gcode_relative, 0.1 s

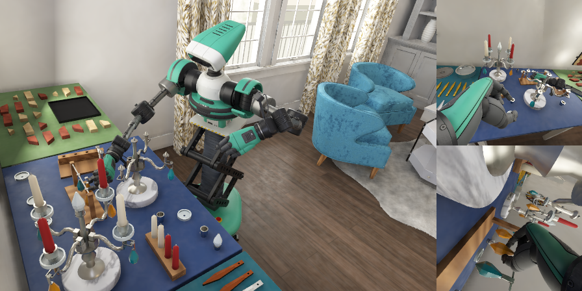R 803 -53 98, 88 -31 -35, 33 94 0, 5, tips 15 31 124, 16 60 126, 6 44 66, -10 41 58, -21 40 52. L 551 371 342, -13 -68 -72, -98 19 0, 14, tips 15 -26 124, 16 -68 126, 6 -43 74, -10 -40 66, -21 -39 59. Base. Camera 1327 809 891, -73 -43 -52, -55 83 9

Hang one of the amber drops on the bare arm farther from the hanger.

T1 G91 G1 X-16.5 Y-5.1 Z1.4 A0.3 B2.7 C2.7 S0.0
T1 M100 (thumb) 0.1 2.1 -0.9
T1 M100 (index) 0.5 -2.0 -0.9
T1 M100 (middle) 0.1 1.1 -1.9
T1 M100 (ring) 0.1 0.7 -1.5
T1 M100 (little) -0.4 1.3 -1.0
T2 G91 G1 X0.0 Y0.0 Z0.0 A0.0 B0.0 C0.0 S14.9
